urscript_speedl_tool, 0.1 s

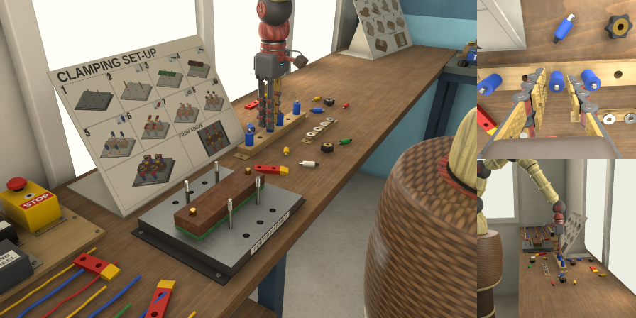R 83 401 944, 0 100 1, 58 -1 81, 30. Base. Camera 460, 0 49 87, 100 1 0

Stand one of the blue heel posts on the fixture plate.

speedl(in_tool([-0.001, 0.002, 0.004, 0.00, 0.00, 0.00]), a=5)
rq_move(235)
set_base([0.000, 0.000, 0.00])
